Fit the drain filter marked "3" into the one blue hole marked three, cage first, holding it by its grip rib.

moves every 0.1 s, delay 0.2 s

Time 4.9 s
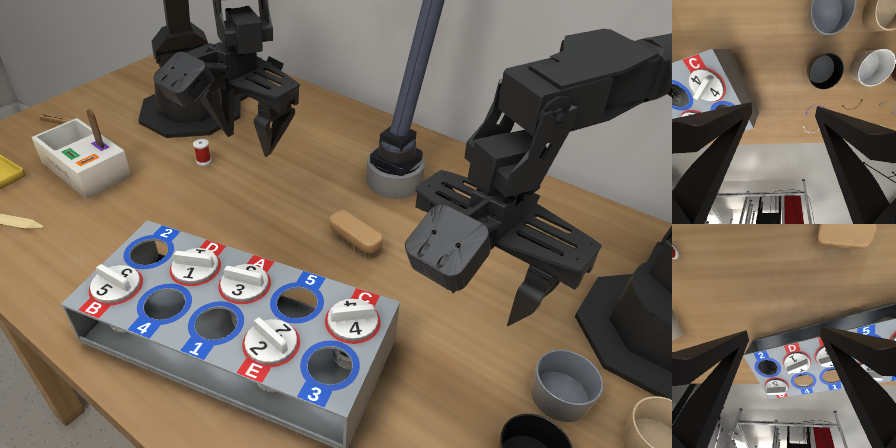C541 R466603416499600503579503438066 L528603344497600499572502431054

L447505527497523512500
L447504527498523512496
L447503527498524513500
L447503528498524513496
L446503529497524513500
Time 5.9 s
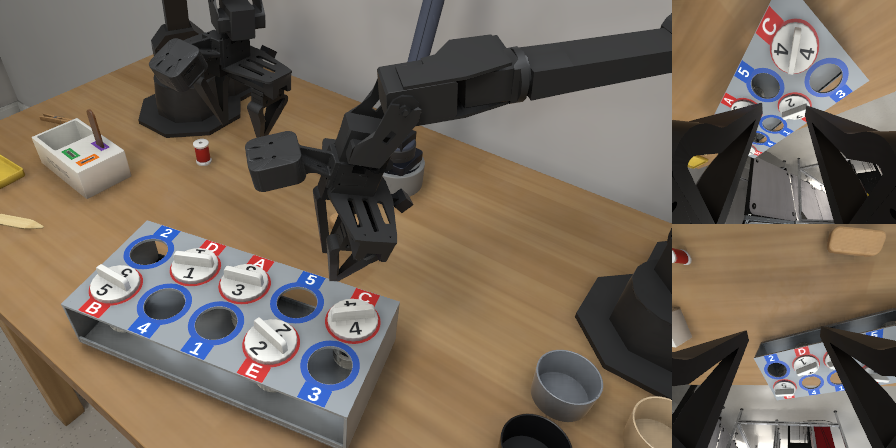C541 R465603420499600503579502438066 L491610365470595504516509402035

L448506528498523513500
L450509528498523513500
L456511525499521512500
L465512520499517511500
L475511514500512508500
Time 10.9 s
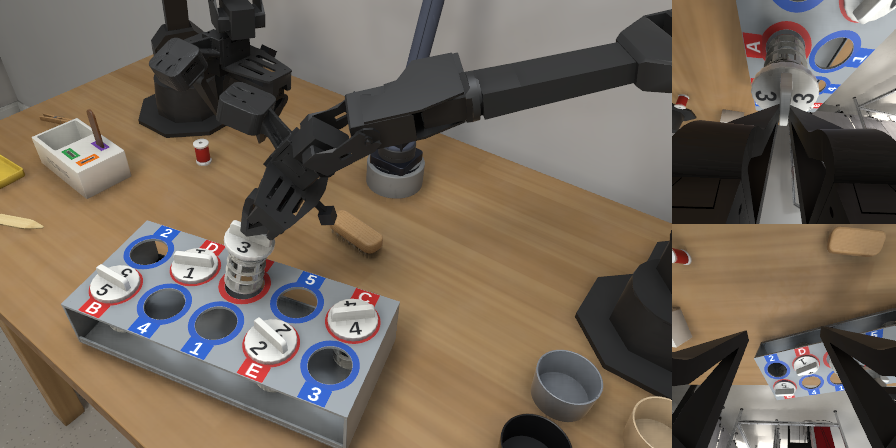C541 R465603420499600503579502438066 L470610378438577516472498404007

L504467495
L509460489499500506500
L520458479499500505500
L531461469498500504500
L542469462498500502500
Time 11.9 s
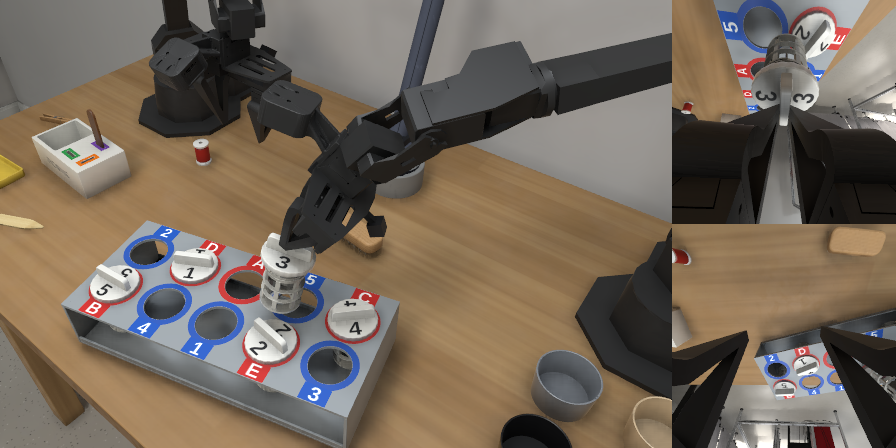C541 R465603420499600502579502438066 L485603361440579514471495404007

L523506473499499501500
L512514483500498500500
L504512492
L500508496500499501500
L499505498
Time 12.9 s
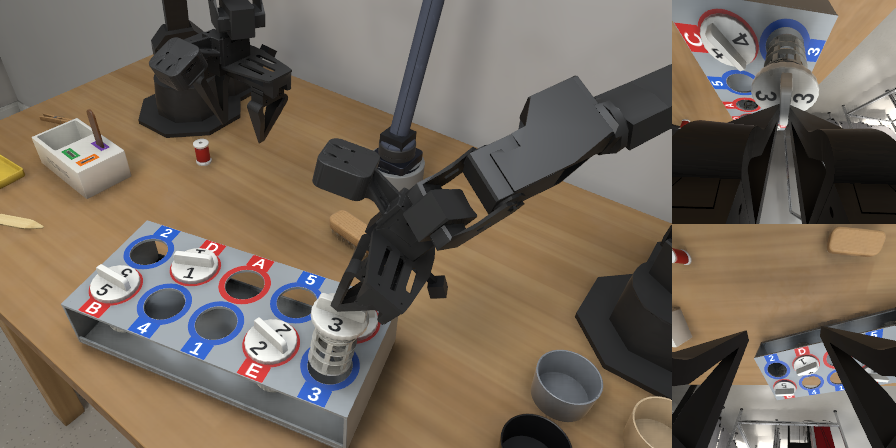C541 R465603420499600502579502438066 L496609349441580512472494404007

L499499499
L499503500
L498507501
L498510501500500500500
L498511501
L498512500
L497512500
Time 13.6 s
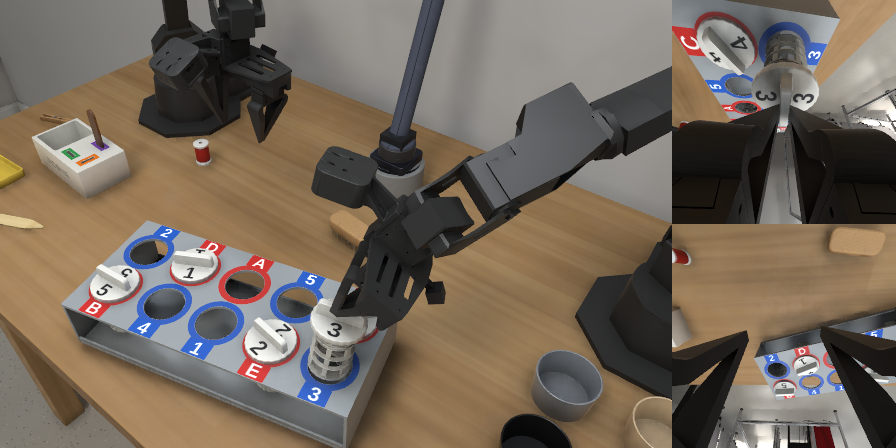C541 R465603420499600502579502438066 L495612349442580512472494404007

L497512500500499501500
L497511500
L497510500
L497510500
L497510500
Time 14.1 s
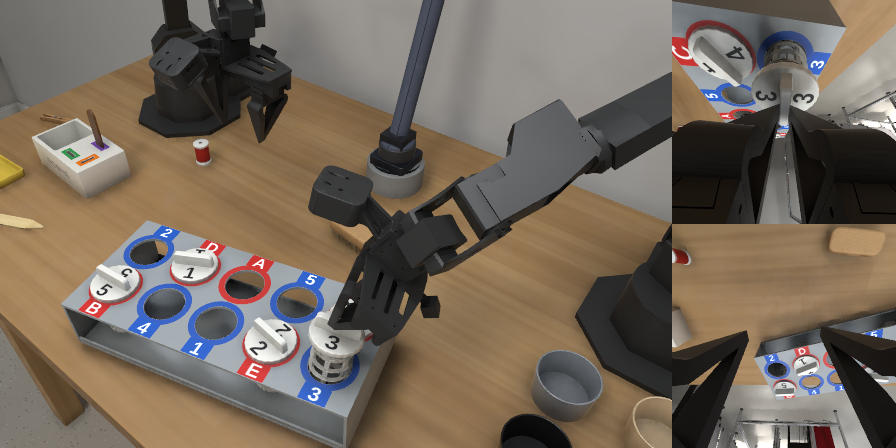C541 R465603420499600502579502438066 L495617349442580512473494404007

L498511500
L497511499
L497512499
L497512499
L498512499
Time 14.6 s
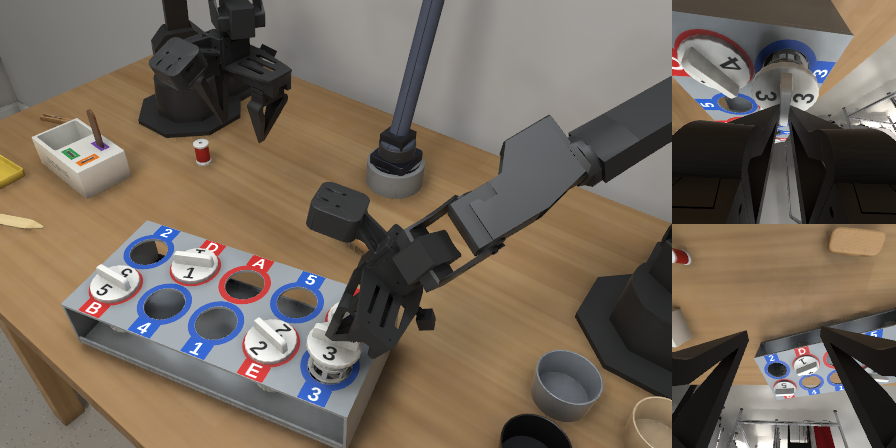C541 R465603420499600502579502438066 L494621348442580512472494404007

L499510499
L499508499
L496504499502499497500
L494502498504500493500
L493501499505500489500
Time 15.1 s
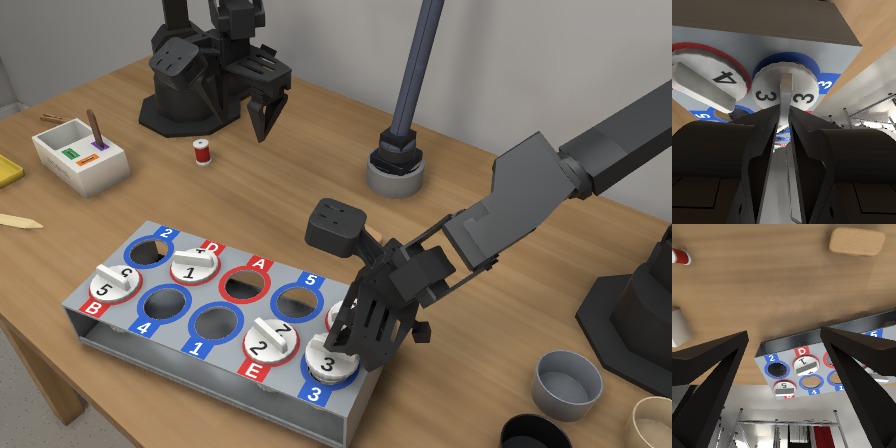C541 R464603420499600502579502438066 L494626348442580512473494404007

L493501499505501489500
L494500499503501491500
L495500499502501495500
L495498499
L495497499500500500500
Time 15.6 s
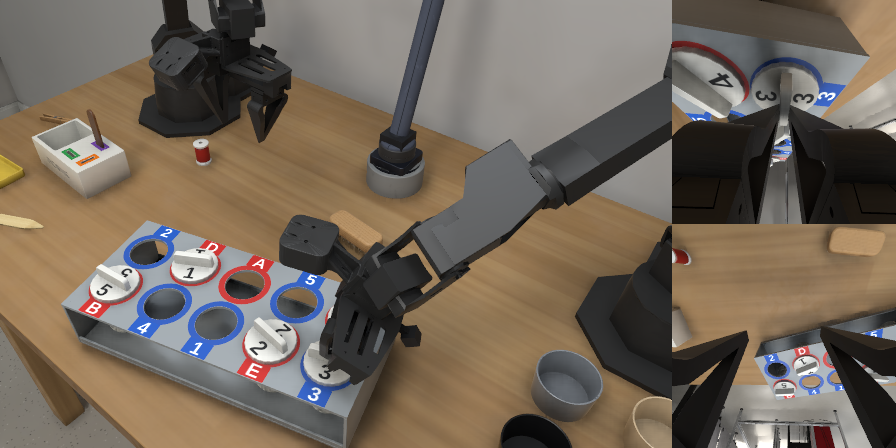C541 R465602420499600502579502438066 L493628348454587517472504404007

hold
hold
L497497499500500501517
hold
hold
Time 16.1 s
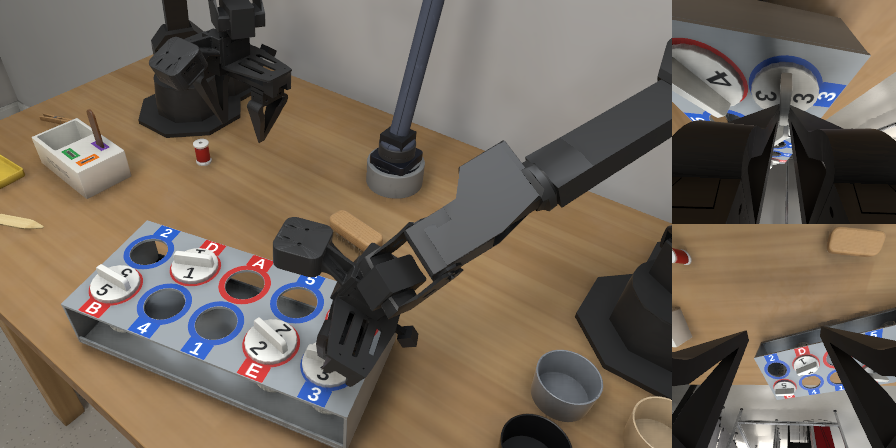C541 R465602420499600502579502438066 L492628348454587518472505404009

hold
L497492499499500502508
L499478498499500503500
L502461496498500505508
L505446495498500506500
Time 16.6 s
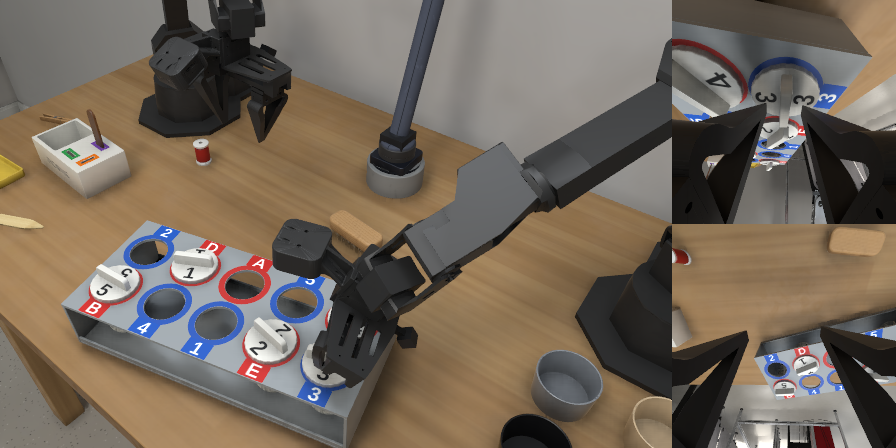C541 R465602420499600502579502438066 L492629348455588518472505404032

L508433494
L510430494
L511433495
L510441496
L508451497
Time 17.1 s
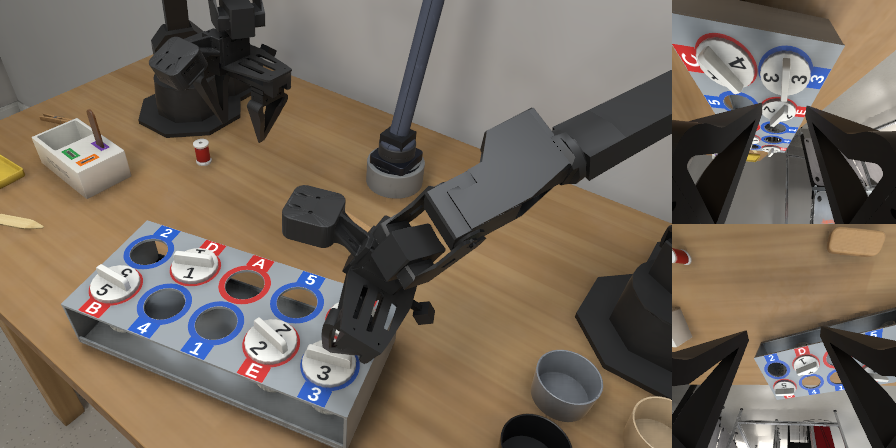C541 R465602420499600502579502438066 L496614347454587518472505404040

L505462498498500505500
hold
hold
hold
hold
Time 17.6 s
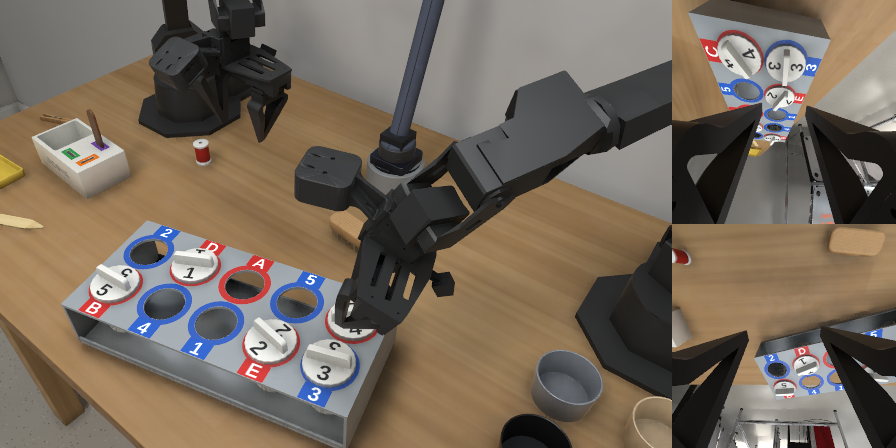C541 R465602420499600502579502438066 L498607346454587518471505404040

hold
hold
hold
hold
hold
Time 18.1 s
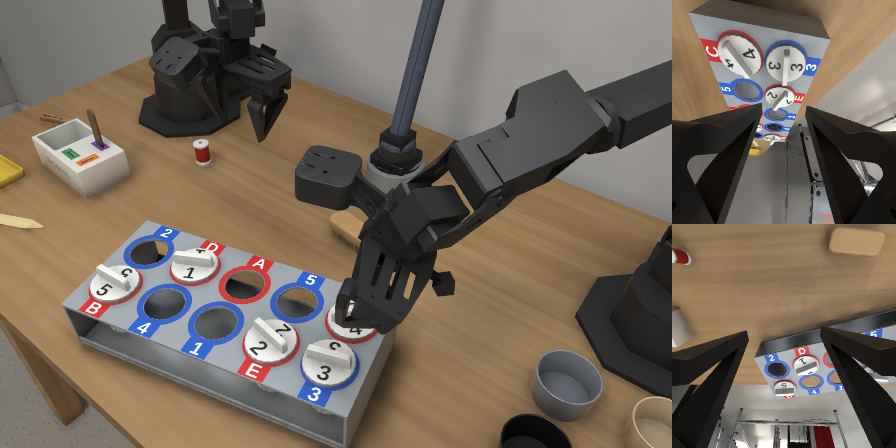C541 R465602420499600502579502438066 L498607346454587518471505404040

hold
hold
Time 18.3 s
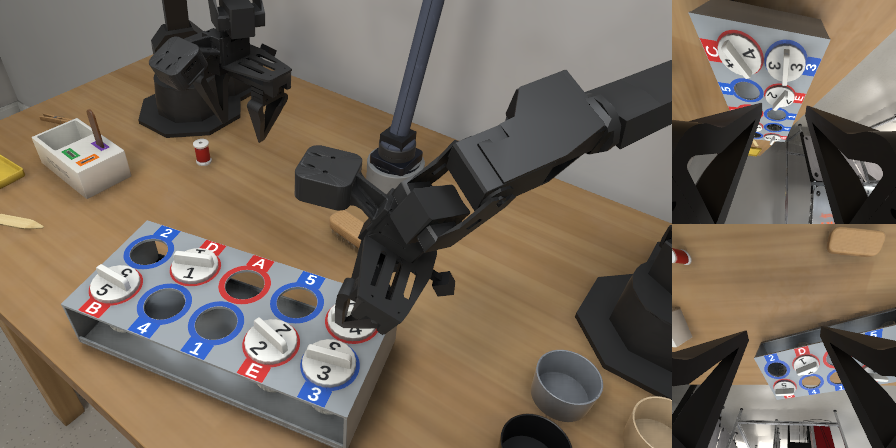C541 R465602420499600502579502438066 L498607346454587518471505404040

hold
hold
hold
hold
hold
hold
hold
hold
hold
hold
hold
hold
hold
hold
hold
hold
hold
hold
hold
hold
hold
hold
hold
hold
hold
hold
hold
hold
hold
hold
hold
hold
hold
hold
hold
hold
hold
hold
hold
hold
hold
hold
L500482499
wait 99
done
